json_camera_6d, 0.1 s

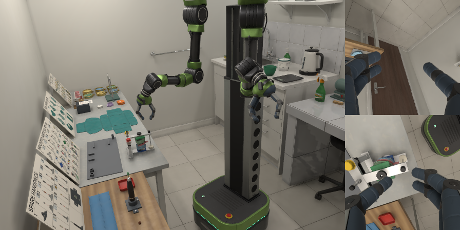R -157 13 1713, 10 91 41, 99 -11 1, 31, tips 0 -25 145, 12 23 146, -12 23 147. L 370 5 1110, -1 97 -24, 79 -14 -60, 67, tips 0 42 145, 12 -42 147, -12 -41 147. Base. Camera 1705, -8 -91 -40
{"right": {"position": [-0.157, 0.013, 1.713], "rotation": [-0.059, -0.407, 0.912, 0.993, -0.114, 0.014], "gripper": 0.031, "thumb": [0.000, -0.025, 0.145], "index": [0.012, 0.023, 0.146], "middle": [-0.012, 0.023, 0.147]}, "left": {"position": [0.370, 0.005, 1.110], "rotation": [0.619, 0.198, 0.760, 0.785, -0.142, -0.603], "gripper": 0.067, "thumb": [0.000, 0.042, 0.145], "index": [0.012, -0.042, 0.147], "middle": [-0.012, -0.041, 0.147]}, "base": [0.000, 0.000, 0.000]}

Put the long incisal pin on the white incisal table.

{"right": {"position": [-0.160, -0.023, 1.728], "rotation": [-0.060, -0.409, 0.910, 0.993, -0.118, 0.012], "gripper": 0.030, "thumb": [0.000, -0.024, 0.145], "index": [0.012, 0.023, 0.146], "middle": [-0.012, 0.023, 0.147]}, "left": {"position": [0.369, 0.005, 1.111], "rotation": [0.619, 0.198, 0.760, 0.785, -0.141, -0.603], "gripper": 0.067, "thumb": [0.000, 0.042, 0.145], "index": [0.012, -0.042, 0.147], "middle": [-0.012, -0.042, 0.147]}, "base": [0.000, 0.000, 0.000]}
